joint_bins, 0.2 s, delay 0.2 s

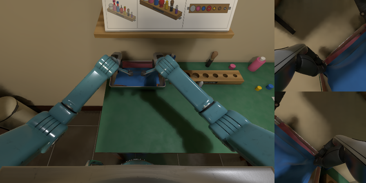R joints 40 11 -42 84 -6 -63 46, 614 -96 850, 25 0 -97, 97 -1 25, 0, tips 16 39 126, 22 52 126, 3 50 126. L joints 39 10 -40 83 -6 -62 43, 616 94 850, 26 0 -97, -97 1 -26, 0, tips 15 -45 124, 22 -49 125, 6 -44 123. Torso joints 319. Base. Head 0 57. Camera 134 0 1361, 54 0 -84, 0 -100 0

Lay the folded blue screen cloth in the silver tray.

133 125 129 116 132 133 126 1 128 128 128 128 128 128 128 128 128 133 125 128 115 131 133 126 0 128 128 128 128 128 128 128 128 128 128 128 128 128 128 128
